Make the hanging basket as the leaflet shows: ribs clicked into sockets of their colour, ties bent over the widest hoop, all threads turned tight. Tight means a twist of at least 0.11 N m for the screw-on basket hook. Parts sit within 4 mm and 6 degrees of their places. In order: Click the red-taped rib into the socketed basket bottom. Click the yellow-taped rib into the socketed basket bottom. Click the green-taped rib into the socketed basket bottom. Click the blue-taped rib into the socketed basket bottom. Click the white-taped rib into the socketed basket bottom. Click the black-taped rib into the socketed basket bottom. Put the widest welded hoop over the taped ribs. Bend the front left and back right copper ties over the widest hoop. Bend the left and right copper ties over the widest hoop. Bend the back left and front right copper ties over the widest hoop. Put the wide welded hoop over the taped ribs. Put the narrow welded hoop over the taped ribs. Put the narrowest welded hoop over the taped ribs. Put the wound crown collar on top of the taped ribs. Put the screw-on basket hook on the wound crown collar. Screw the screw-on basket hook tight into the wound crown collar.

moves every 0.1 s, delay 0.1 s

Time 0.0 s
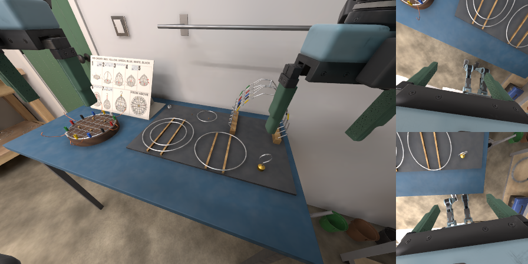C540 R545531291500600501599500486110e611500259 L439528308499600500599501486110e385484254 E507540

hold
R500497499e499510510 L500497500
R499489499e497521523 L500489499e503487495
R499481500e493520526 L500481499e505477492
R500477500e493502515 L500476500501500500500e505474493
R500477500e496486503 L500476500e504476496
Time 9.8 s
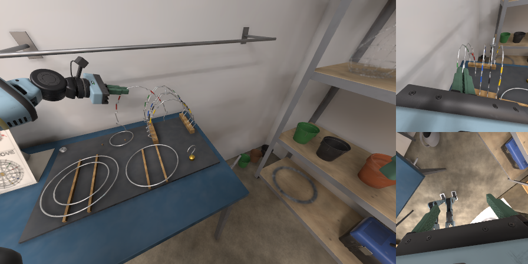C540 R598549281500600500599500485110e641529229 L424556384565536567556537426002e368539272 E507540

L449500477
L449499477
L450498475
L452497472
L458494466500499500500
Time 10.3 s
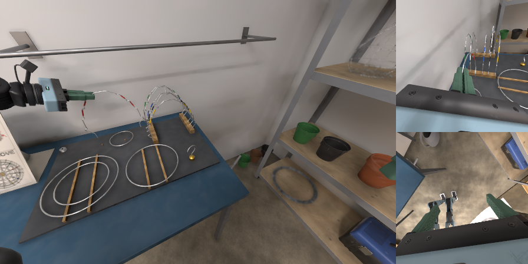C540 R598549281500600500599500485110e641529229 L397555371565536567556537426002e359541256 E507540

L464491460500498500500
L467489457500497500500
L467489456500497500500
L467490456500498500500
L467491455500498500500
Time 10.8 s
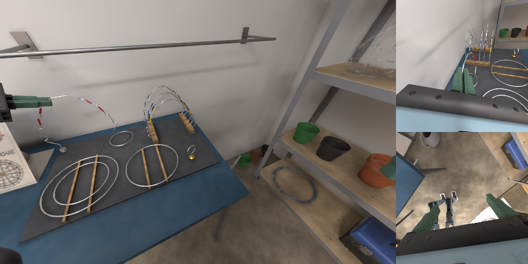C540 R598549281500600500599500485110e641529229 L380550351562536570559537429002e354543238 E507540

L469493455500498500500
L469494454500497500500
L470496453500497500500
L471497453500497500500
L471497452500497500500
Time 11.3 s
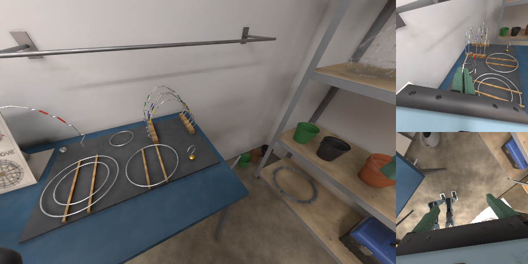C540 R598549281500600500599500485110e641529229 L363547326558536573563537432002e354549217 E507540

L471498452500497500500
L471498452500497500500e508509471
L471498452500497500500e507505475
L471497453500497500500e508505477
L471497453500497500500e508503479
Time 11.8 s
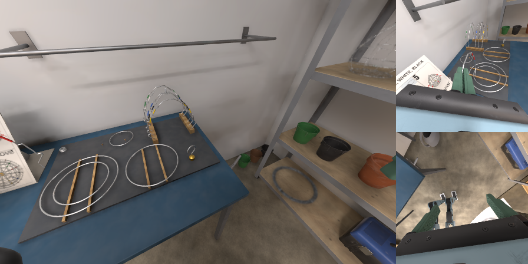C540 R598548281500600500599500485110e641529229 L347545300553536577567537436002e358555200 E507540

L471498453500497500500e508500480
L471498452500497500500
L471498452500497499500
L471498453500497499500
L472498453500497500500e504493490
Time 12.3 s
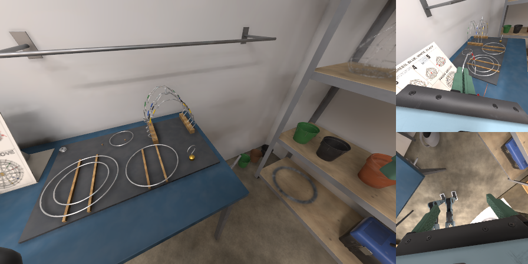C540 R598548281500600500599500485110e641529229 L331544274549535580571537440002e362556191 E507540

L474499456500497500500
L480506467500498500500
L488513481
L494511493
hold
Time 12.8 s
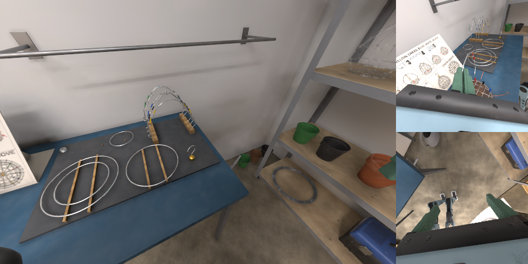C540 R598549281500600500599500485110e641529229 L320547257546535582573537443002e363555187 E507540

hold
hold
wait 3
E508500
E531500
E564500
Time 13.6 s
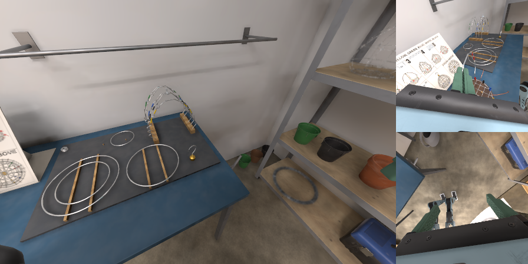C540 R598549280500600500599500484110e641529227 L320548260547535581572537441002e362555190 E508540

E598500
E621500
E628500
E617500
E591500
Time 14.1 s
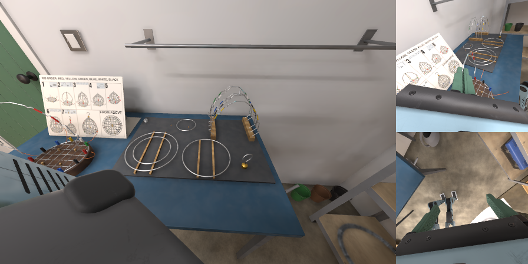C540 R609549223500600500576500435110e618529155 L361548349582535544531537413002e361555268 E540540

E555500
hold
hold
hold
hold
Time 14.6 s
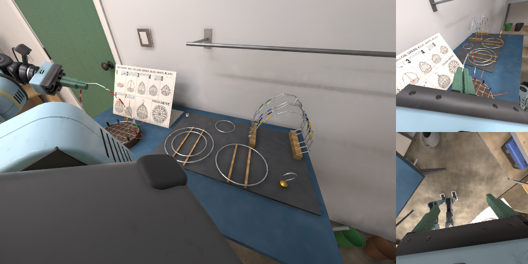C540 R604549196500600500557500418110e595529128 L395548381591535522508537408002e374555302 E554540

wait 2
L503505500
L506510499499499501500
L504512499
L501512500
L500512500
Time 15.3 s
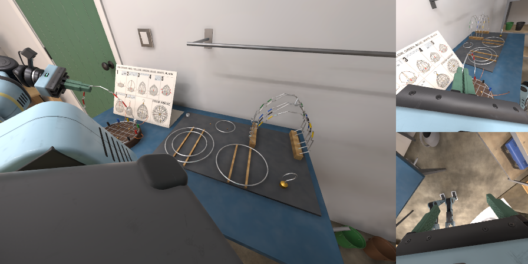C540 R604549196500600500557500418110e595529128 L397551380590536523509536407002e374557300 E554540

L500513500
L500513500
L500512500500500501500e499502498
L500512500500500503500e499501497
L499513500500500504500e499500497
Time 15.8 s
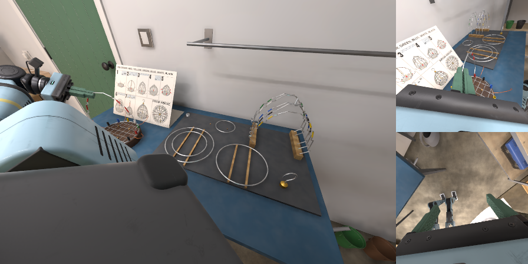C540 R604549196500600500557500418110e595529128 L397557380590536523509537407002e374560299 E554540

hold
hold
hold
hold
L500505500498501501500
L500498500498501499500
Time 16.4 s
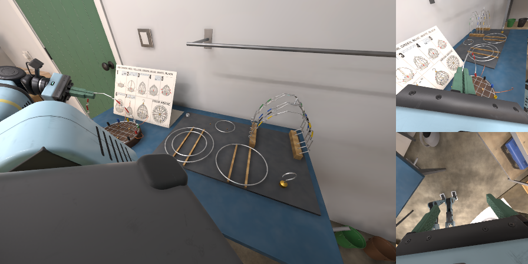C540 R604549196500600500557500418110e595529128 L397557381590536524509538408002e374560299 E554540

L500497500
hold
hold
L500498500
hold
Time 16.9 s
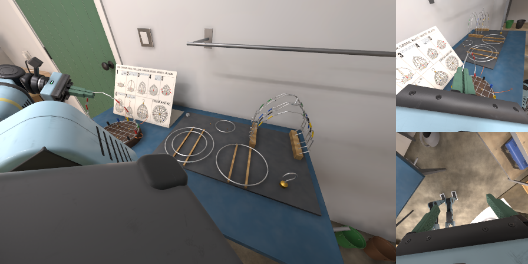C540 R604548196500600500557500418110e595529128 L397557380590536523508537407002e374560299 E554540

hold
hold
L500500500500500500511
hold
hold
hold
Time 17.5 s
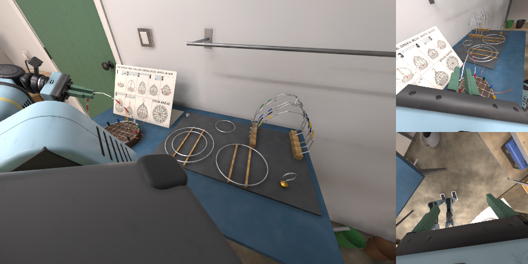C540 R604548196500600500557500418110e595529128 L397556381590536523508537407013e374559299 E554540

L493497497
L479491494
L480482487499501500500
L499473478498502500500
L520468472497503500500e493494478
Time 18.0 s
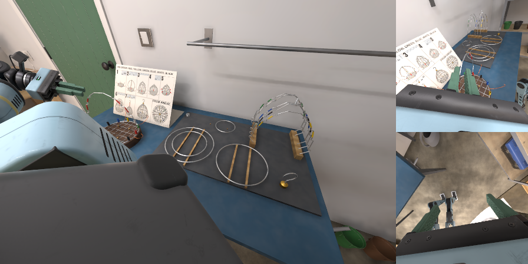C540 R604548196500600500557500418110e596529128 L391551377591537521508536407013e374556300 E554540

L532467471497504501500e493493478
L538468472497504501500e495495481
L541469473497504500500e496496485
L544473475497504500500e499501493
L548479479497505500500e501506502
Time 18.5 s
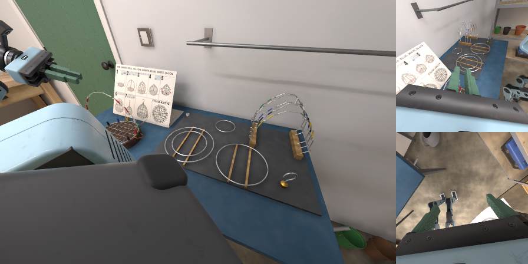C540 R604548196500600500557500418110e595529128 L409534362591539514501531405013e371553289 E554540

Re499498499 L552487485497505500500e502506507
L555496491497504500500e503505511
L556504496497504500500e506512518
L556509500497504500500e508511524
L556511503497504500500e507504522
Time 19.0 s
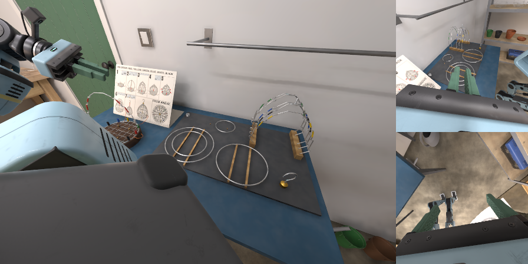C540 R604548196500600500557500418110e595529128 L438531355591541504493525403013e372557293 E554540

L556513503497504501500e506497521
L556512503497504501500e506494522
L556512503497504501500e507491524
L557512503497503500500e511489529
L556513503497503500500e512489529
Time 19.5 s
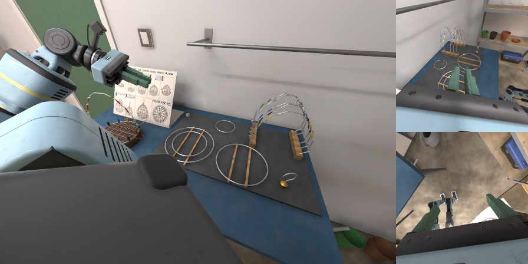C540 R604549196500600500557500418110e595529127 L468537356591542495486520403013e376555306 E554540

L556513503497504500500e516487533
L556512504497504501500
L557513504497503501500
L557513503497503500500
L556513503497503500500
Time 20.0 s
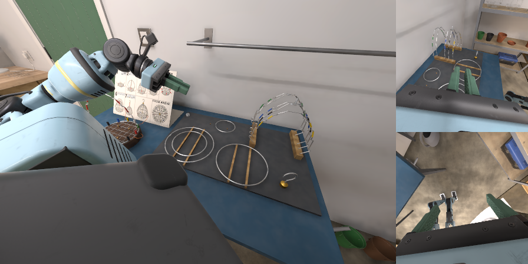C540 R604548196500600500557500418110e595528128 L497544357589543486479514403013e386549324 E554540

L556513504498503501500
L556512504498503501500
L556512503497504500500
L556513503497504500500
L557513504497503501500
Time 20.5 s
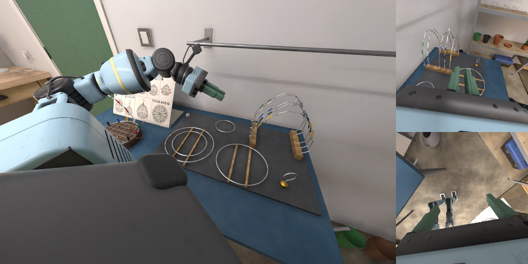C540 R604548196500600500557500418110e595528128 L527550358588542477471508405013e405543343 E554540

L557513504497503501500
L556513503498503501500
L556513503498503500500
L556513503497503500500
L550511504497503501500
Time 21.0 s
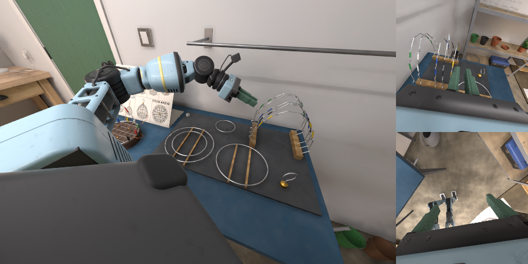C540 R604548196500600500557500418110e595528128 L556557359585542469465503406013e432539355 E554540

L540509503e543505505
L526506502499501500500e527505502
L511504501e513504501
Le502499500
L500500501
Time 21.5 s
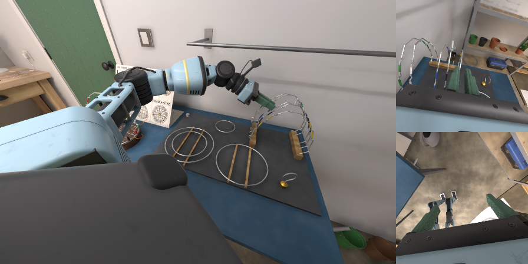C540 R604549196500600500557500418110e595528127 L571561359584542465462499408013e451540357 E554540

hold
hold
hold
hold
L511507497
L522514494
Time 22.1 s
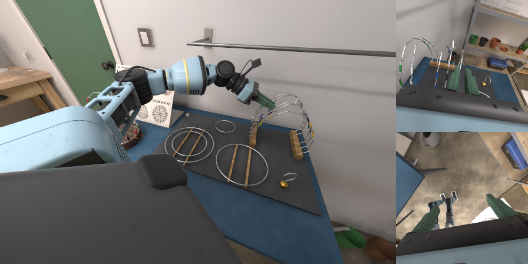C540 R604548196500600500557500418110e595529128 L573561359584542466462500407013e452540357 E554540

L526516492
L521513493
L512507495
hold
hold
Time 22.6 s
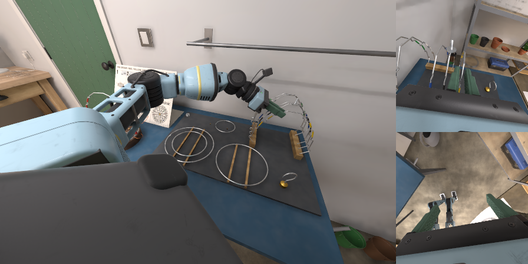C540 R604549196500600500557500418110e595529127 L582567356584542466462500407013e460542357 E554540

hold
L500500501500500500487
hold
L500500500
hold
L500498500
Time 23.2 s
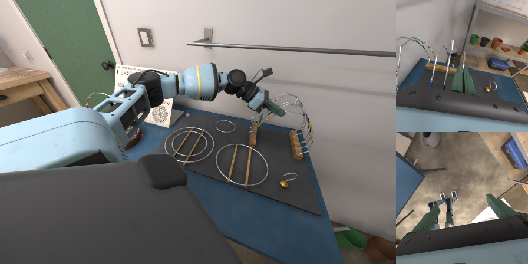C540 R604548196500600500557500418110e595529128 L582567356584542466462499407002e460542357 E554540

L500488499
L500477497
L495473488
L488477480500499500500
L471486486500495500500
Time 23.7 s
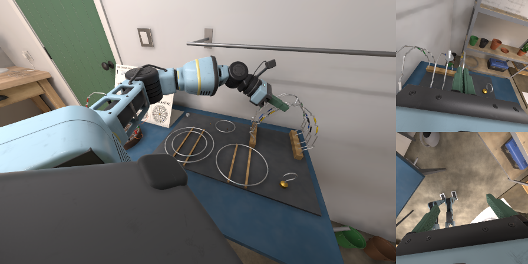C540 R604549196500600500557500418110e595529127 L581559354584542466462500407002e459538357 E554540

L456494497500491500500
L447499507500489500500
L445500512500488500500
L446500514500488500500
L446500514500488500500
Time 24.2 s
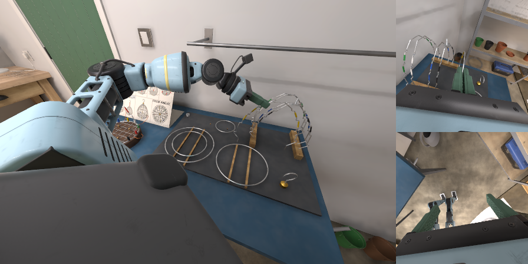C540 R604548196500600500557500418110e595529127 L559555354589542480478500402002e433534355 E554540

L446500515500488500500
L445500515499488501500
L446500515499487501500
L445500515500487500500e458524470
L445500515500488500500e459522466
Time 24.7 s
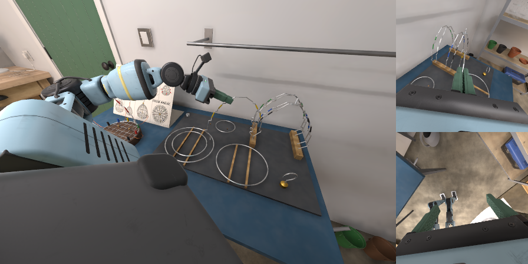C540 R604549196500600500557500418110e595529127 L530555361591542501501500400002e405545343 E554540

L444500515500488501500
L445499515500487500500
L445499515500487500500
L444497513500486500500
L444495512500485500500e478515461
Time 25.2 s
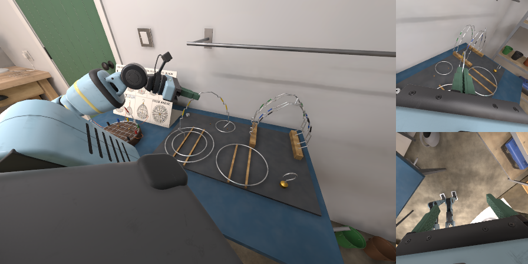C540 R604548196500600500557500418110e595529127 L500554369588542522525500403002e387557324 E554540

L447491509500483500500
L451487505500482501500
L456484502500481501500
L460482500500480500500
L465481498500480499500
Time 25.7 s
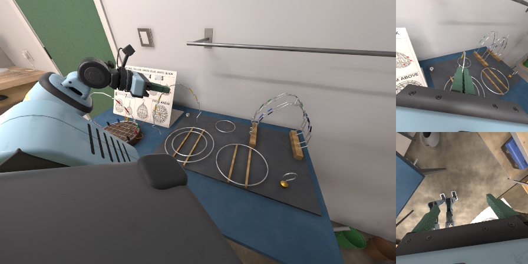C540 R604548196500600500557500418110e595529128 L472549373576542549554500416002e377563305 E554540

L467480497500481500500
L467479496500481500500e494492486
L466479496500481500500
L467479495500481500500
L467479495500480500500
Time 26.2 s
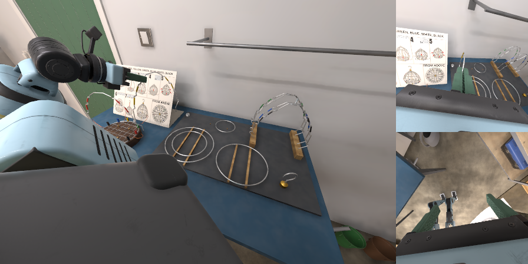C540 R604548196500600500557500418110e595528128 L454538372554542573580500440002e374561296 E554540

L467480495500480500500
L466480495500481500500
L463479495500481500500
L459480495500482500500
L452485498500486500500
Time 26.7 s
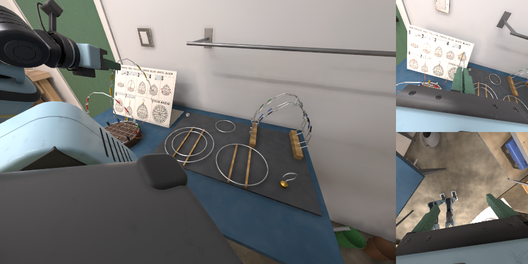C540 R604548196500600500557500418110e595529128 L435527369525542587596500472002e372555293 E554540

L447492501500491500500
L444498504
L447505505
L462520505500499500500
L479534503500499500500
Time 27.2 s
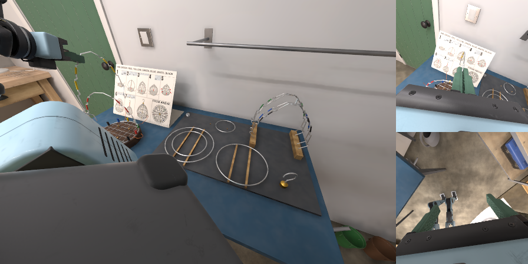C540 R604548196500600500557500418110e595529128 L408523371512542590599500487002e371560282 E554540

L492542501
L498544500
L500539500
L500531500
L500518500
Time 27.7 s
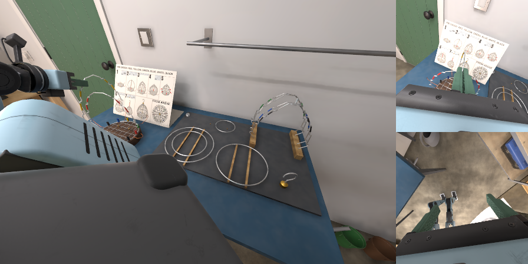C540 R604548196500600500557500418110e595528128 L402543371511542590599500487002e375576272 E554540

hold
L501500500
hold
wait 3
L501501500500500501500
L502503500501501502500
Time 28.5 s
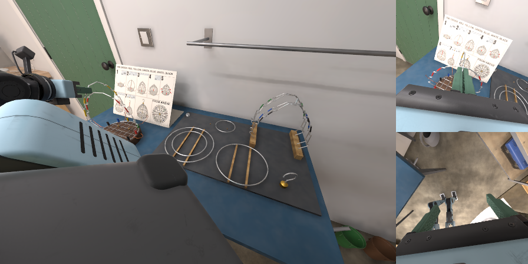C540 R604548196500600500557500418110e595529128 L402548371512542590599500487002e377579270 E554540

L502507500
L501511500
L500513500
L500513500
L500513500499500500500
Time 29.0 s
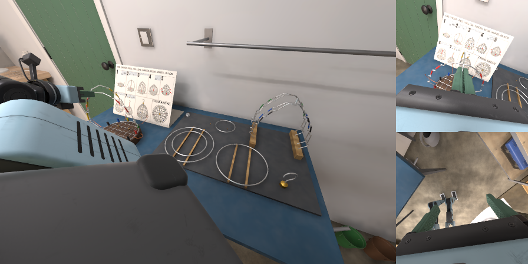C540 R604548196500600500557500418110e595528128 L403552371512542590599502486002e378582268 E554540

L499513500498500500500
L499512500497500500500
L500512500496500501500
L500512501
L500512502
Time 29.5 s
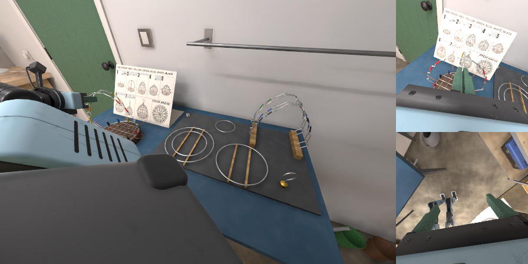C540 R604549196500600500557500418110e595529128 L403556372511542590599502487002e380584266 E554540

hold
hold
L500504501498500499500
L500498501500500499500
L500496501
L500496500501500500500
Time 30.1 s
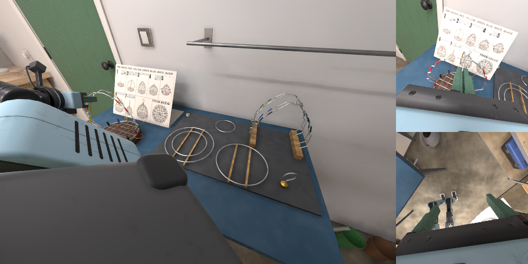C540 R604548195500600500557500418110e595528127 L403556371511543590599502487002e379583266 E554540

hold
hold
hold
L500499500501500500511
hold
hold
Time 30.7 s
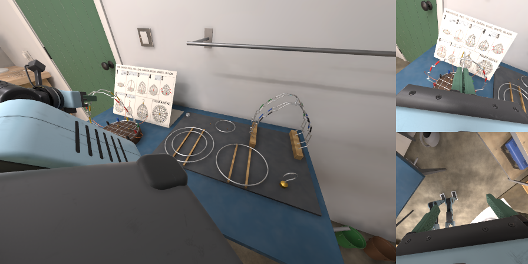C540 R604548196500600500557500418110e595528127 L403556371511542590599502487009e379583266 E554540

hold
L499497493
L498491480
L507487478500503500500
L526487489501508501500
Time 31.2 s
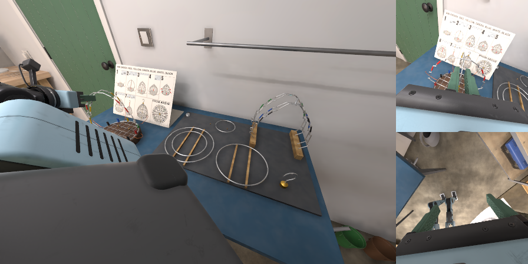C540 R604548196500600500557500418110e595528127 L402554368511542590599502487013e380583263 E554540

L542491505503513502500
L549495517503515502500
L552496523503515501500
L553496523503515502500
L552497523503515502500
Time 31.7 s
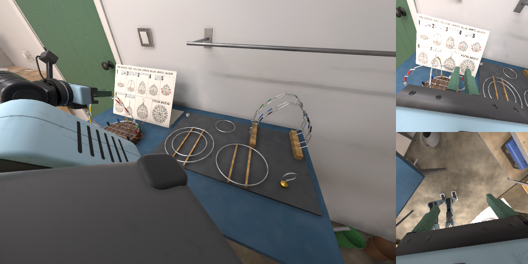C540 R604548196500600500557500418110e595528128 L423549370530539587594505466013e377580273 E554540

L552497523503515502500
L551497522503515501500
L552497522503515501500
L551497522504515502500
L551496521504515502500
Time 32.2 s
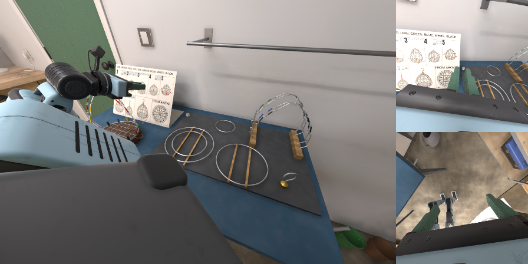C540 R604548196500600500557500418110e595529128 L451548382552536578581510442013e378574296 E554540

L551496521503515502500
L551497522503515501500
L551497522503515501500
L551497521503515502500
L551496520504516502500
